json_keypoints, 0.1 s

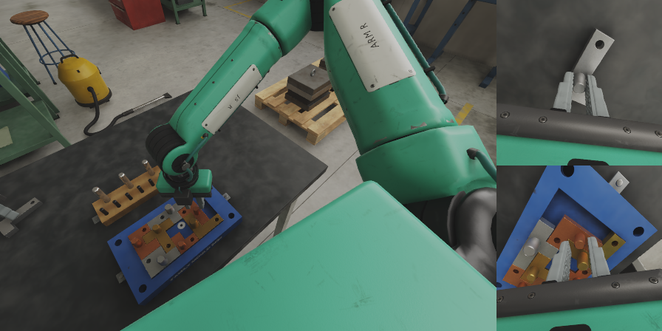R 406 -45 82, 0 1 -100, -50 -87 -1, 24. L 663 407 33, 1 0 -100, -69 -72 -1, 17. Base. Camera 120 -36 573, 52 -31 -79, -50 -86 0
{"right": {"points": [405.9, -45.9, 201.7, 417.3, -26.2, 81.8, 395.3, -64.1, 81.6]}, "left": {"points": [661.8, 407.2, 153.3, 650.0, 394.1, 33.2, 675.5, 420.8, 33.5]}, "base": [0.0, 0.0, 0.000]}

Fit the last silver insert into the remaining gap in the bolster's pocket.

{"right": {"points": [429.0, -55.9, 217.1, 445.8, -27.3, 97.3, 412.8, -83.2, 96.9]}, "left": {"points": [661.4, 407.0, 153.4, 655.2, 400.0, 33.3, 669.3, 414.7, 33.5]}}
